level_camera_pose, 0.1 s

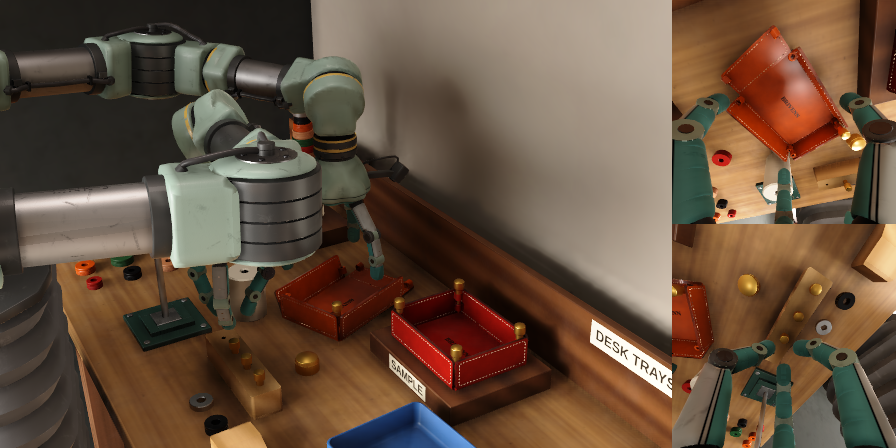R -155 588 985, 0 100 0, -89 0 -46, 25, tips 0 -20 147, 18 10 147, -18 10 146. L -20 605 1157, -1 100 -5, 68 -3 -73, 133, tips 0 76 147, 64 -37 146, -64 -37 146. Base. Camera 686, -2 43 90, 100 4 0
R461647496500600500411500454025t500500500i500500500m500500500 L495651539499600495568497427133t500500500i500500500m500500500 B500500500

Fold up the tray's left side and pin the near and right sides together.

L497651541499600495539496408130t500502500i500500501m500500501
